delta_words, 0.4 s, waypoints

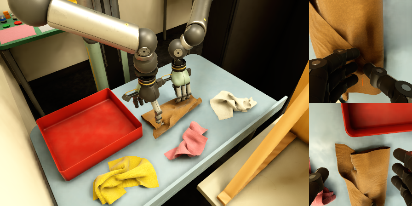R -30 602 565, 1 100 3, -58 -2 81, 95, tips 0 -57 145, 23 55 147, 0 55 147, -23 55 147. L 105 662 702, 8 99 -11, -39 14 91, 6, tips 0 13 144, 23 -11 146, 0 -12 147, -23 -9 147. Base. Camera 714, -1 70 71, 100 2 0

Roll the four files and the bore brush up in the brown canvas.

R right 0 open 1t500500500i500500500m500500500r500500500 L right 0 close 6t500495500i500506500m500507500r500505500 B500500500
